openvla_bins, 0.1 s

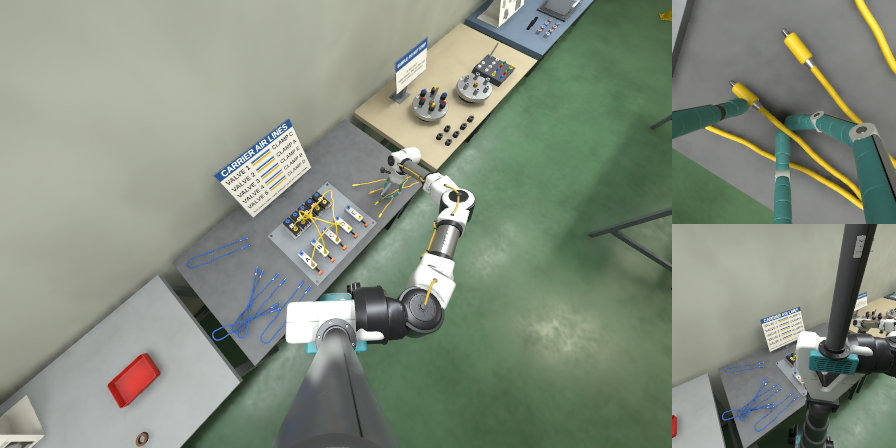R 273 -151 1265, -19 51 84, 71 -52 47, 29, tips 0 -47 200, 8 3 200, -7 3 199. Base. Head -2 69. Camera 1144, 0 -36 -93

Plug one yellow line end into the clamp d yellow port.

128 128 128 128 128 128 47 128 128 128 136 132 129 120 133 129 128 128 128 128 128
